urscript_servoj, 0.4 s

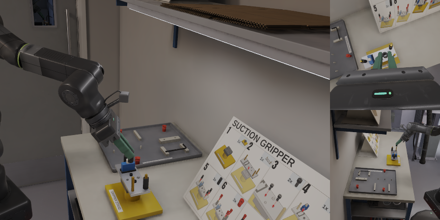R joints 63 18 80 18 50 148, 304 -495 187, 46 -36 -81, -63 -78 -1, 15. Torso joints 333. Base. Camera -212 -1095 644, 68 63 -38, 69 -72 6
servoj([1.0984, 0.3134, 1.3949, 0.3228, 0.8766, 2.5877])
rq_move(221)
set_torso([0.333])
set_base([0.000, 0.000, 0.0000])

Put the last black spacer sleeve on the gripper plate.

servoj([1.1460, 0.3721, 1.3771, 0.3197, 0.8275, 2.5809])
rq_move(255)
